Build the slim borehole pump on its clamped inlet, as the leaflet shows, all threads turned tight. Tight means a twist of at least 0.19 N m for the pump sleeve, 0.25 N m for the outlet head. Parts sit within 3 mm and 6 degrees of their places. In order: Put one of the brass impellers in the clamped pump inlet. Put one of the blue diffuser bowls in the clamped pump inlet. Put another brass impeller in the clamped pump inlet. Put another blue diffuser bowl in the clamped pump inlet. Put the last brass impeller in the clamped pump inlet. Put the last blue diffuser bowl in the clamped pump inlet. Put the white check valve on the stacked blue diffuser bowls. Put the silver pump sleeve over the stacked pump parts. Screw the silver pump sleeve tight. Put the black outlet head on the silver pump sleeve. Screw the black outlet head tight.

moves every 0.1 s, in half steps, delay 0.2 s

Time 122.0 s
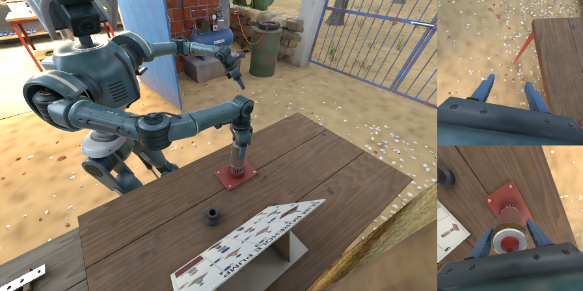C543 R518647396500600499474501597069e455586355 L531637519549586512523500403064e441593554

R500500500501548499500
R500500500500578500500
R500500500500600500500
R500500500499610499500
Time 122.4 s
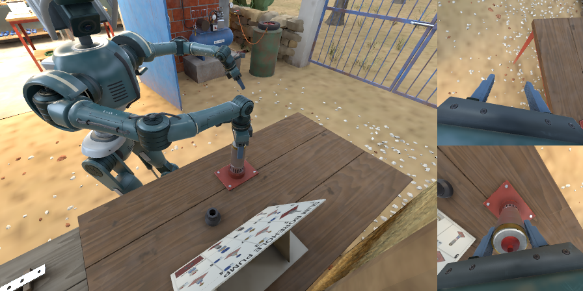C543 R518647395500600500497500600057e455586355 L531637519549586512523500403064e441593554

R500500500499610499500
R500500500499612499500
R500500500500612500490
R499500499500612500500
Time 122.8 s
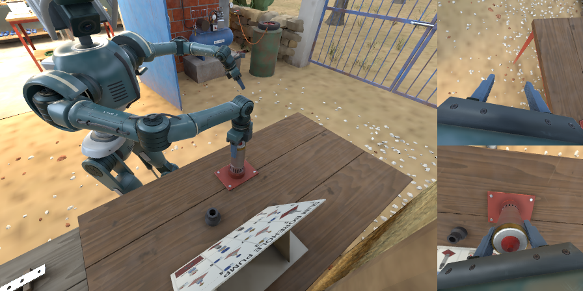C543 R518647395500600500569500572057e455586354 L531637519549586512523500403064e441593554

R499500499500612500500
R499500499500612500500
R499500499500612500500
R499500499499612499500
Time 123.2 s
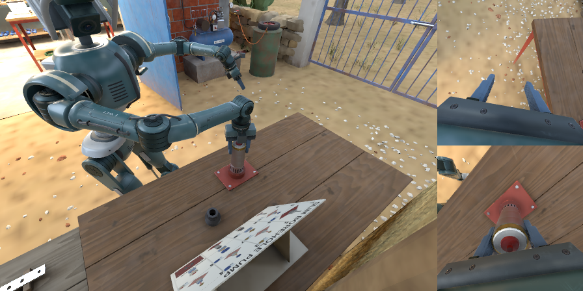C543 R518647395500600500600500499057e455587354 L531637519549586512523500403064e441593554

R499500499499612499500
R499500499499610499500
R499500499499612499500
R497500500499612499500
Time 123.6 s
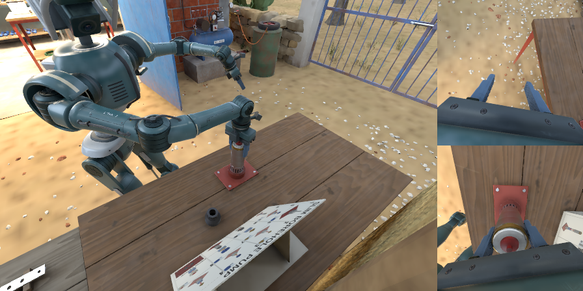C543 R518647395500600500568500427057e455587354 L531637519549586512523500403064e441593554

R497500500499608499500e499508499
R497500500497594500500
R497500500497578500500
R497500500497570500500
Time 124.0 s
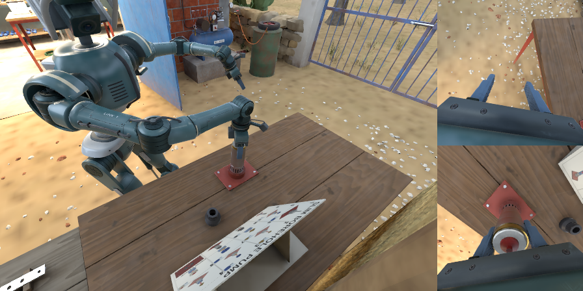C543 R518647395500600500496500400057e455588354 L531637519549586512523500403064e441593554

R497500500497568500500
R497500500497568500500
R497500500497564500500
R497500500497540500500
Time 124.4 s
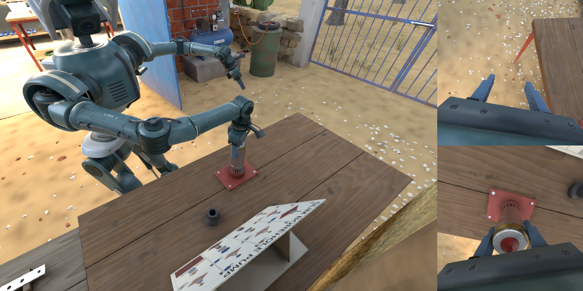C543 R518647395500600500447501415057e455589355 L531637519549586512523500403064e441593554

hold
R497500500499502501500
hold
hold
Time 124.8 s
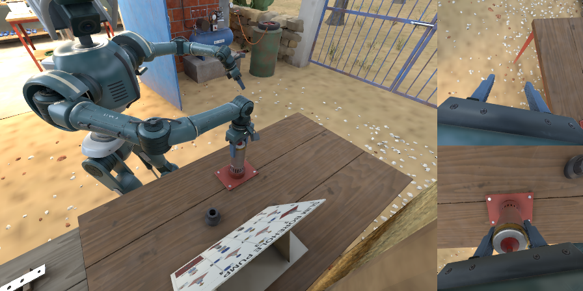C543 R518647395500600500428500431057e454590355 L531637519549586512523500403064e441593554

R497500500499520501500
R497500500499542501500
R497500500497552500500
R497500500497552500500
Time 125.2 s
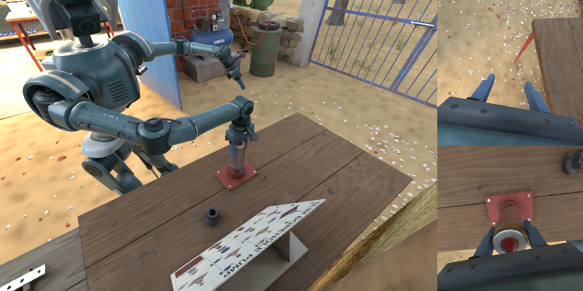C543 R518647395500600500421500439057e454590355 L531637519549586512523500403064e441593554

R497500500499552501500
R496500501499550501500
R496500501499532501500
hold
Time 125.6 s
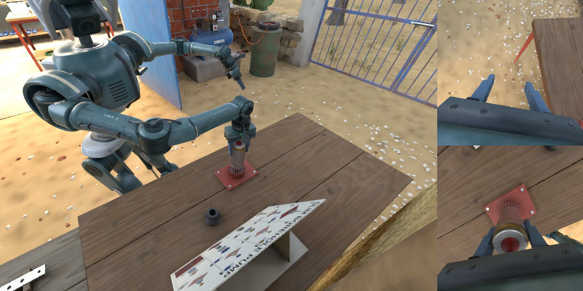C543 R518647395500600500404500472057e454590355 L531637519549586512523500403064e441593554

R497500500499504501500
hold
R500500500500500500500
hold
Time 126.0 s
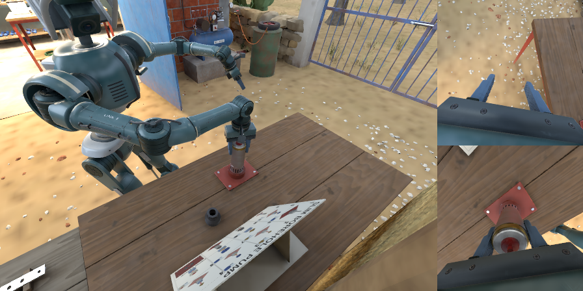C543 R518647395500600500402500482057e454590355 L531637519549586512523500403064e441593554

hold
hold
R499500501500498500514
R499500501500500500500
R497498500
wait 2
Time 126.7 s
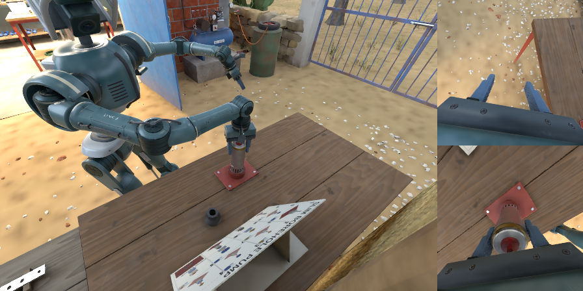C543 R518647396500600500402500482066e454590355 L531637519549586512523500403064e441593554

R500500500499500501500
hold
hold
hold
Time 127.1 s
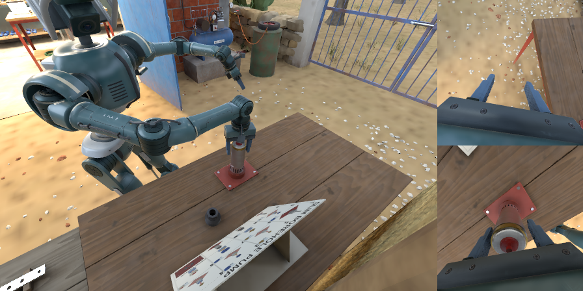C543 R518647395500600500402500482071e454590355 L531637519549586512523500403064e441593554

R497484517500496500500
R494466534500492500500
R490444547500484500500
R488430542500478500500
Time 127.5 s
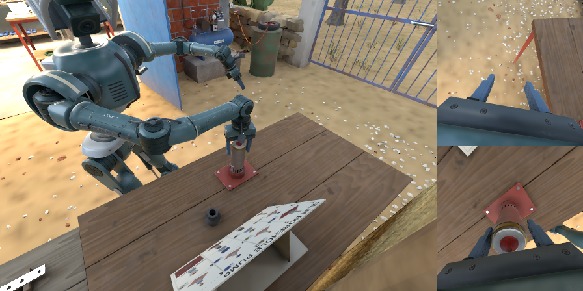C543 R517646396500600500402500481071e455590355 L531637519549586512523500403064e441593554

R492430494500476500500
R495438441500474500500
R498448407501476501500
R498456398501478501500
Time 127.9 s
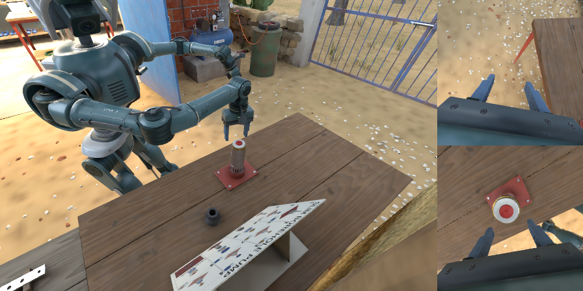C543 R515633403500600499406500467071e456583357 L531637519549586511523500403064e441593554

R491458397500478500500
R483458399500478500500
R473458401500478500500
R463460402500478500500
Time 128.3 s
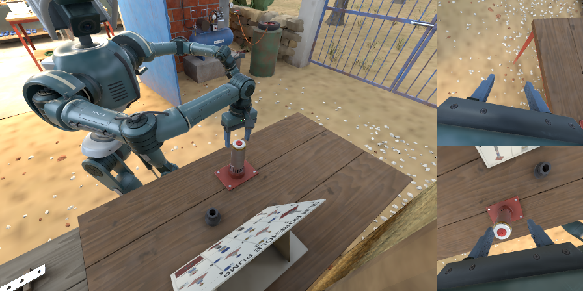C543 R514622382500600500413500451071e451578343 L531637519549586511523500403064e441593554

R452460407499478501500
R446462413499478501500
R439470414500476503500e433478431
R437484416501474501500e431480436
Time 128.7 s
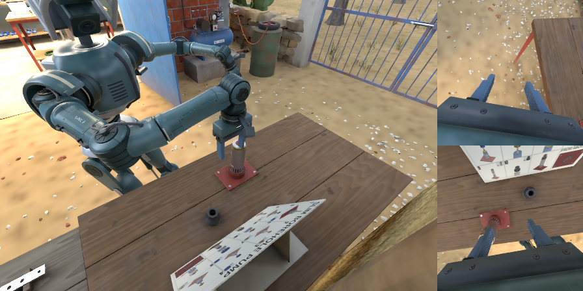C543 R507614361501600500422500438071e441575328 L531637519549586511523500403064e441593554

R446524430501472501500
R458568449500470500500
R478598471499472501500
R493608490499476501500
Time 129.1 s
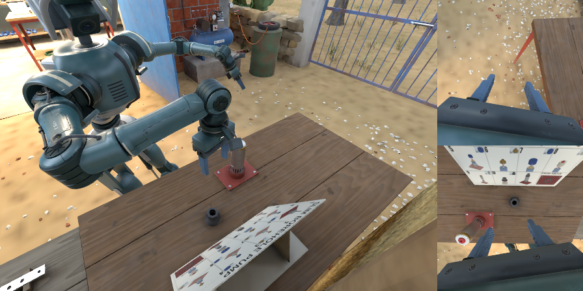C543 R494611344500600500435500424071e427573314 L531637519549586511523500403064e441593554

R499612499501478501500
R500610500500478500500
R501604499500480500500
R500596500500482500500
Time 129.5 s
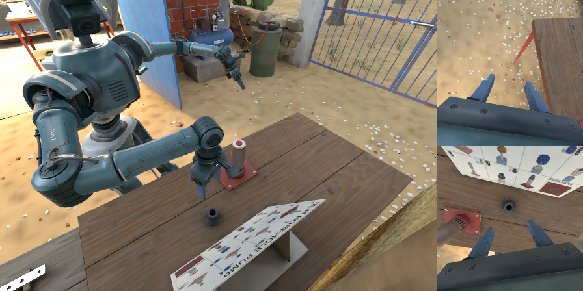C543 R491633340500600500451499413071e422582311 L531637519549586512523500403064e441593554

R500582500500486500500
R500566500500488500500
R500548500500490500500
R500534500500494497500
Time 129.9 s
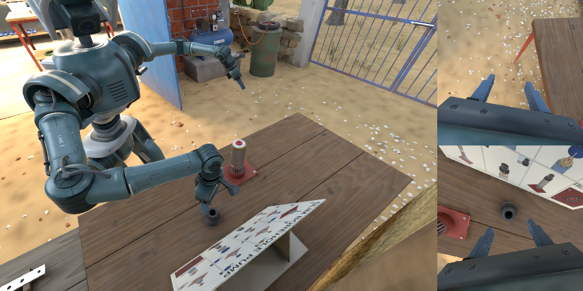C543 R491654340499600499463499407071e423590312 L531637519549586512523500403064e441593554

R500518500
R500506500500498500500
hold
R500498500
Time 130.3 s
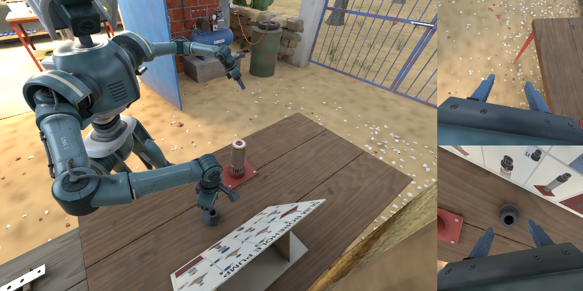C543 R491662340500600499468500405071e423593313 L531637519549586512523500403064e441593554

hold
hold
hold
R500516503500500500497
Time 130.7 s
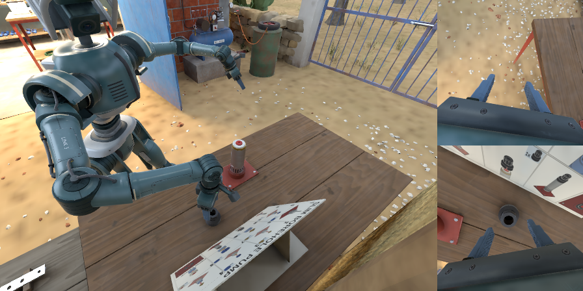C543 R491662340500600499468499405071e423593313 L531637519549586512523500403064e441593554

R501534504500500500491
R501546504
R501548501
R499540501
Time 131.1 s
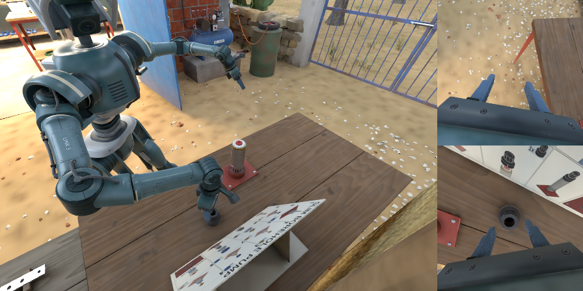C543 R491666341500600499468499405062e423595313 L531637519549586512523500403064e441593554

R500528500
R500514500
R500506500500500500497
hold
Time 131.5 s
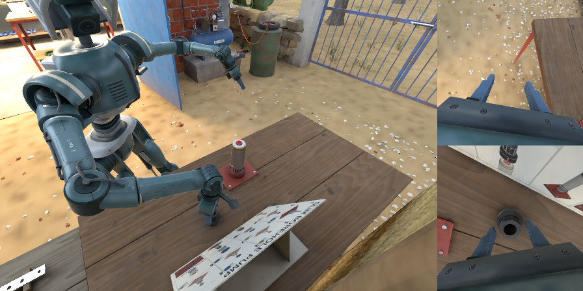C543 R491674341500600499468499405062e424598315 L531637519549586512523500403064e441593554

R500500500500500500472
hold
hold
hold
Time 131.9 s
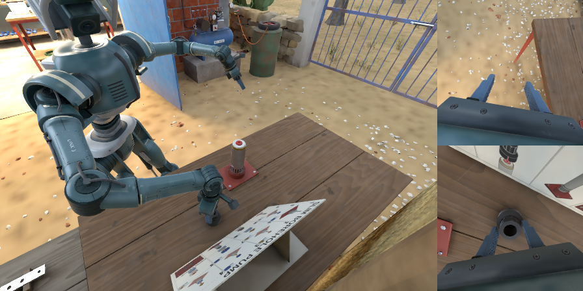C543 R491674341500600499468499405046e424598315 L531637519549586512523500403064e441593554

hold
hold
R500500500500500500492
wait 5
R501484501500486500500
R503470503500472500500
R507458507501466499500
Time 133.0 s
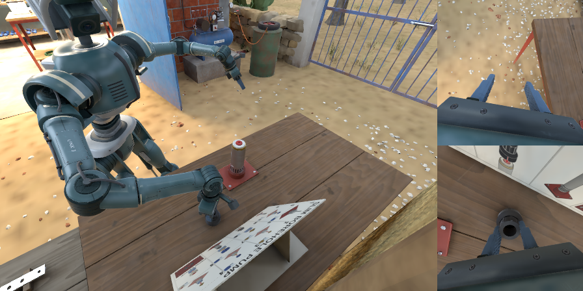C543 R491674341499600500469499405037e424598315 L531637519549586512523500403064e441593554

R510454516500464500500
R514450523500462500500
R518448530500462500500
R524442536500462500500
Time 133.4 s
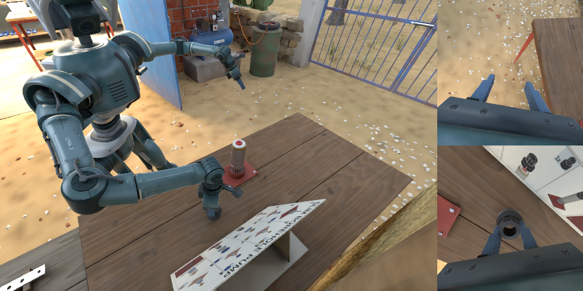C543 R493666343500600499494499400037e425595315 L531637519549586512523500403064e441593554

R528438540500462500500
R525444540500462500500
R524452536500464500500
R524454533500464500500
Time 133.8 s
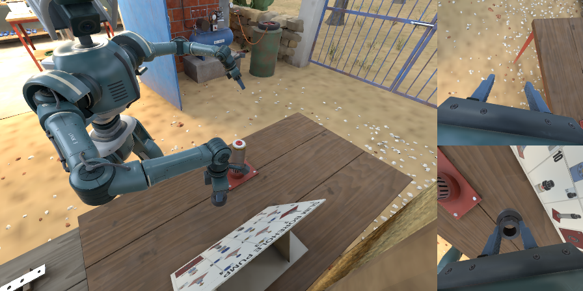C543 R498654351500600499523499403037e430591318 L531637519549586512523500403064e441593554

R522454534501462501500
R522452534500462500500
R522452534500462500500
R522454534500462500500
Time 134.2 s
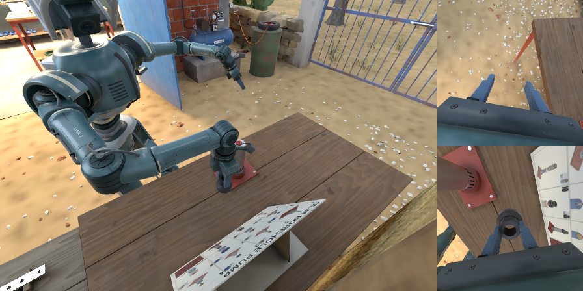C543 R503644358499600500549500413037e436587322 L531637519549586512523500403064e441593554

R522454534501462499500
R522454534500462500500
R522452534500462500500
R522454534500462500500
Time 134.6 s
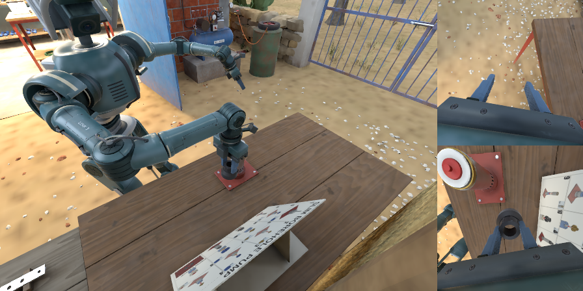C543 R507634365500600500571500430037e441583328 L531637519549586512523500403064e441593554

R524454533500464500500
R524452536500464500500
R525450537501462499500
R525454537500462500500
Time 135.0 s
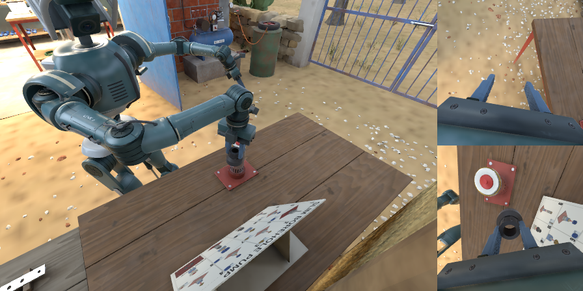C543 R512625372500600499588500452037e447578335 L531637519549586512523500403064e441593554

R522464534500462500500
R517478528500462500500
R514490520500462500500
R511502514500462500500
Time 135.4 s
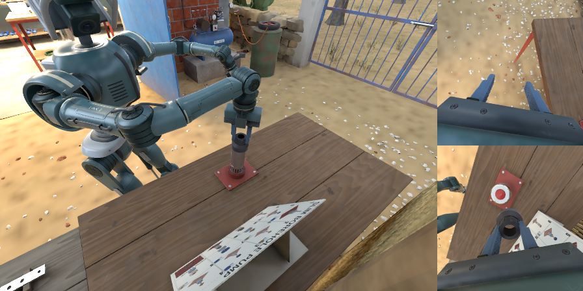C543 R517616380500600500598500478037e451573345 L531637519549586512523500403064e441593554

R508512511500464500500
R503522506500470500500
R501524501500478500500
R499516499500488500500
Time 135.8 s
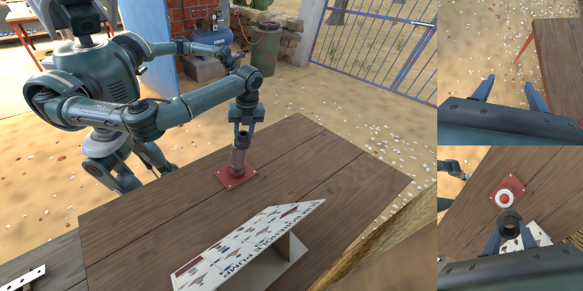C543 R519618383500600499600500505037e453573349 L531637519549586512523500403064e441593554

hold
hold
hold
hold
R497500520
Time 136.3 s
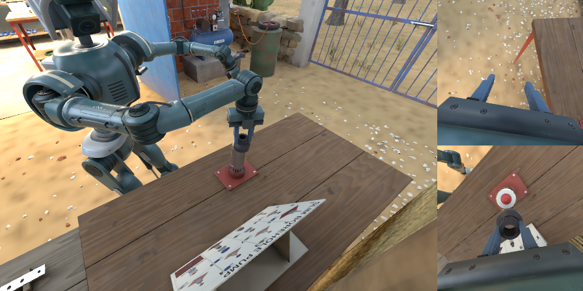C543 R519621383500600499599500513037e453575349 L531637519549586512523500403064e441593554

R495502541
R494504554500498500500
R494506551
R494514537
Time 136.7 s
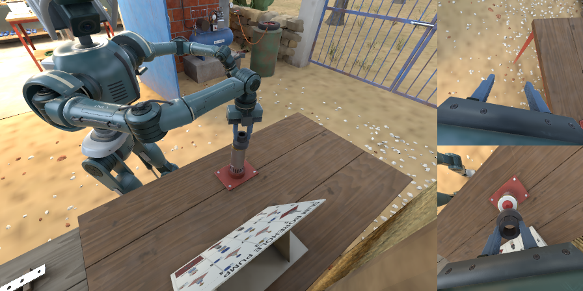C543 R519621388500600499599500513037e454575351 L531637519549586512523500403064e441593554

R496520518
R499520504
R500514500
R501510499
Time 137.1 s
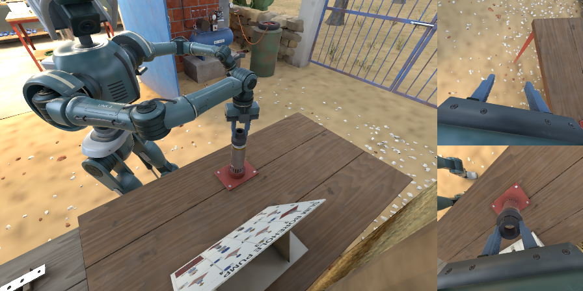C543 R518625395500600499599500514037e455576354 L531637519549586512523500403064e441593554

R500510500
R500512500
R500510500
R499506499
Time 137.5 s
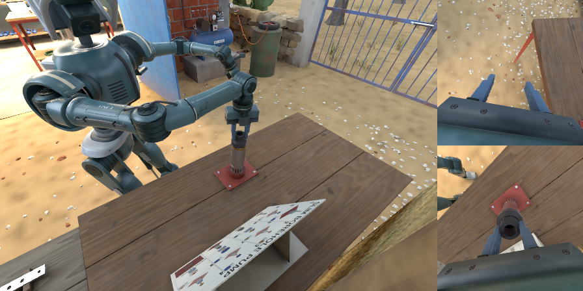C543 R518627395500600499599500514037e455578354 L531637519549586512523500403064e441593554

hold
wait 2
R500500500500500500500
hold
hold
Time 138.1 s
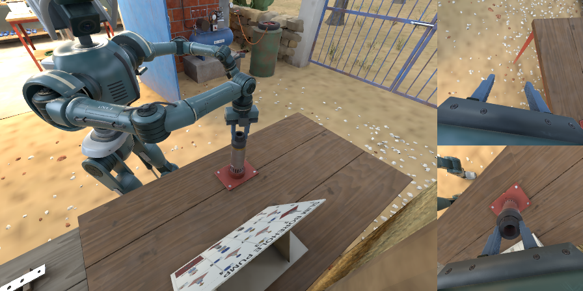C543 R518628395501600500599499514037e455578354 L531637519549586512523500403064e441593554

hold
R500502500500522503506
R500506500500546503500
R499506499500574500500
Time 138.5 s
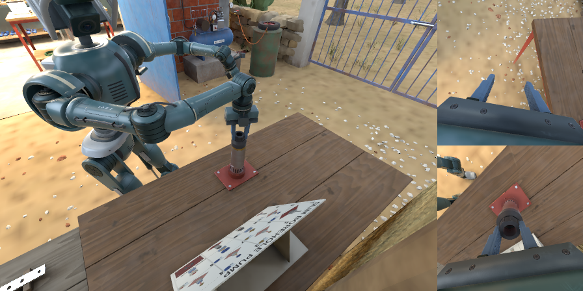C543 R518628395501600500599499512037e455578354 L531637519549586512523500403064e441593554

R497506497500594500500
R497504497500602500500
R497502500500604500500
R499498501499604499500
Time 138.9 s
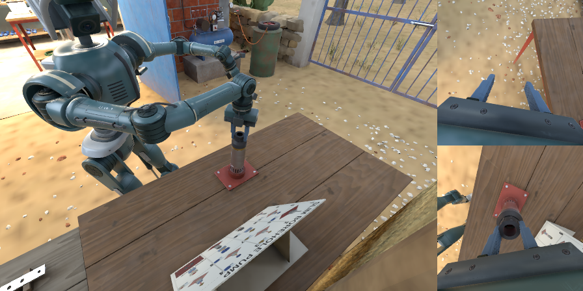C543 R518628395500600500590500457037e455579354 L531637519549586512523500403064e441593554

R499498501500604500500
R499498501500604500500
R499498501500604500500
R499498501499604499500
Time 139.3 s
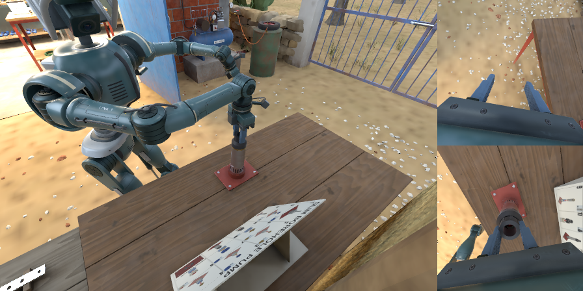C543 R517628395500600500535500406037e455579354 L531637519549586512523500403064e441593554

R500496503499604499500
R501496501497604500500
R501496501497604500500
R500496500499604499500
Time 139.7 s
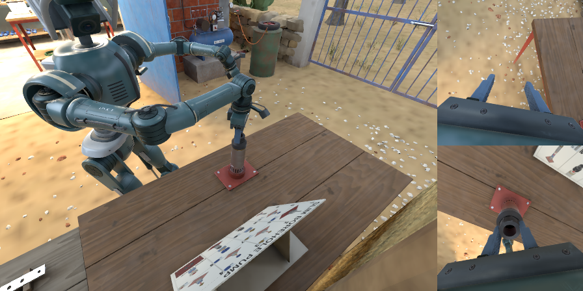C543 R517629396500600500461500408037e455579354 L531637519549586512523500403064e441593554

R500496500499604499500
R500494500497604500500
R500494500497606500500
R500494500500604500500
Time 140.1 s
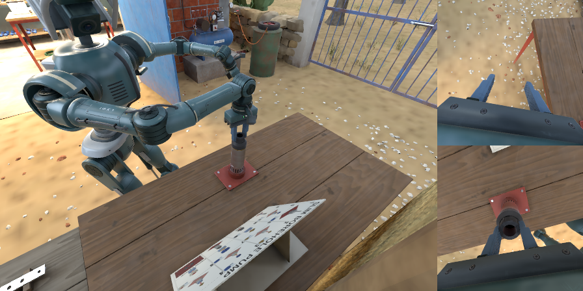C543 R518629396500600500408500460037e455580354 L531637519549586512523500403064e441593554

R499494499500600500500
R499494499500584500500
R499496499500558500515
R497496500500512500500
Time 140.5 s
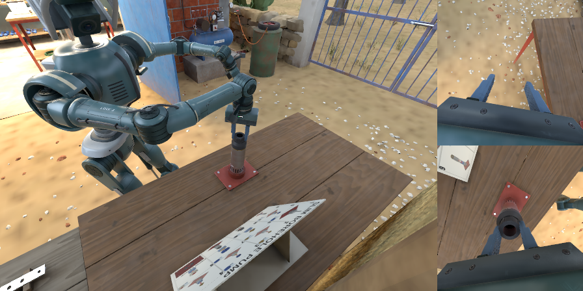C543 R518629396500600500405500532037e455580355 L532637519549586512523500403064e441593554

R497498500500466500500
R497502500500428500500
R499502501500404500500
R497500500500394503500
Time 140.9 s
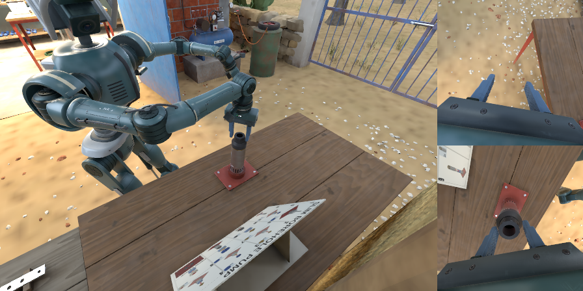C543 R518628396500600500405500531052e455580355 L531637519549586512523500403064e441593554

R499500499500392503500
R499500499500392500500
R499500499500392500500
R499500499500392500500
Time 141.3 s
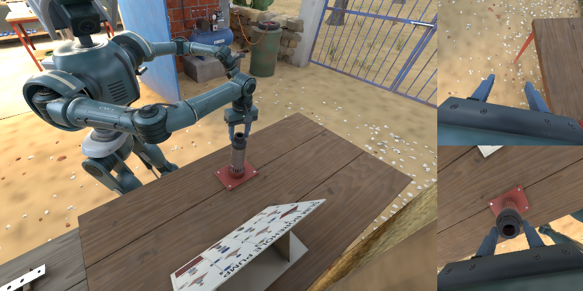C543 R517628396500600500410499456052e455579355 L531637519549586512523500403064e441593554

R500500497501392501500
R500500497501392501500
R500500497500392500500
R500500500500394500500
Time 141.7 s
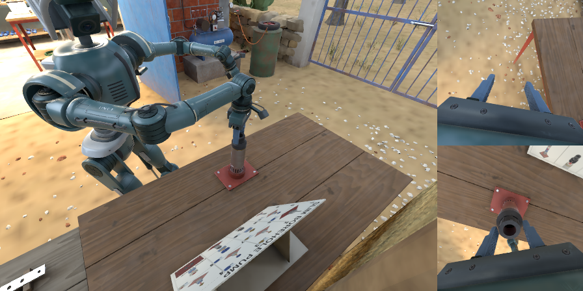C543 R517628395500600500469500405052e455579354 L531637519549586512523500403064e441593554

R501498499500394500500
R501500499500392503500
R501500499500392503500
R500500500501392501500
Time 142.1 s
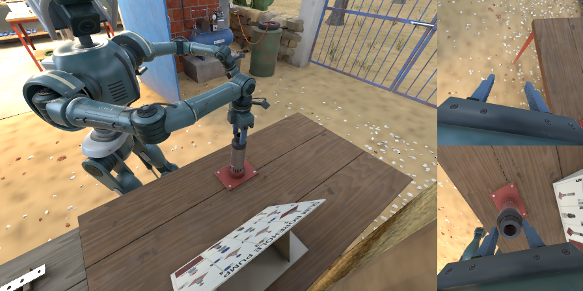C543 R517628395500600500544499410052e455579354 L531637519549586512523500403064e441593554

R501500499500392500500
R501500499500392500500
R503500500501392501500
R503500500501392501500
